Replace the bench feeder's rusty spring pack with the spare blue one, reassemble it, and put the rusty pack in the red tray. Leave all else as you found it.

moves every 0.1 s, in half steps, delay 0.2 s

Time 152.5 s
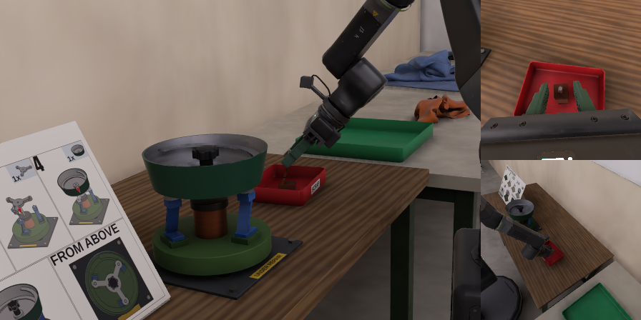C516 R519599592430571513519500598041e581477539

hold
R515476494
R528454492500500500539
R535444490
R530442491
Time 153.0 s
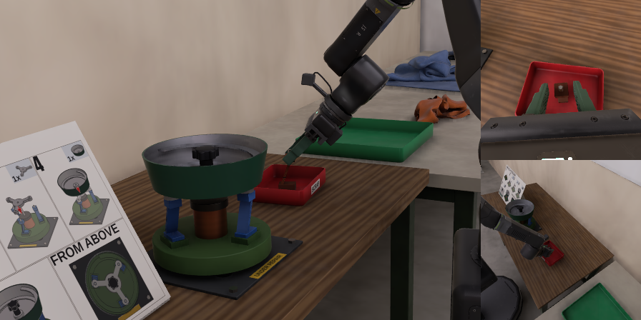C516 R521596591430571513519500598041e582476537

R509432492501500498500
R485424493499498496500
R476424496500500494500
R478434497
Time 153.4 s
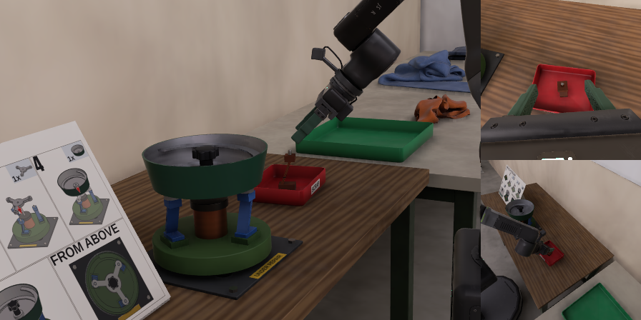C516 R525583590431571513519500598080e589471526

R487460496
R496484499500500500500
R500498500
hold
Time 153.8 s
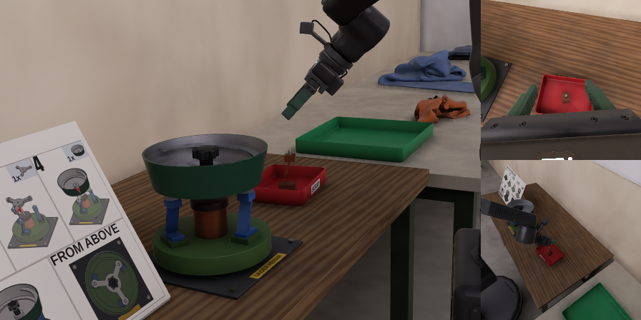C516 R521572589433573513519500598080e592468517

hold
hold
hold
hold
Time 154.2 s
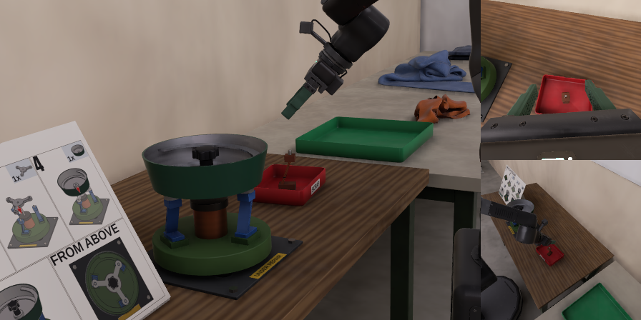C516 R521572590433573513519500598080e592468517

hold
hold
hold
hold
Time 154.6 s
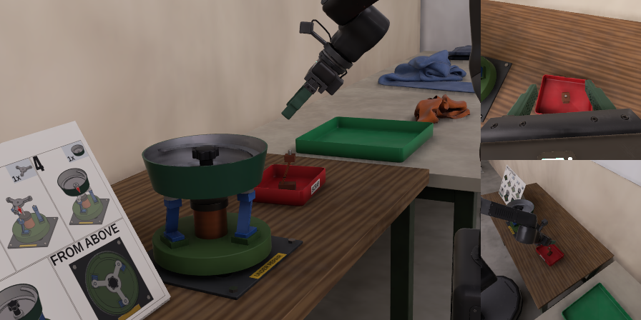C516 R521572590433573513519500598080e592468517

done
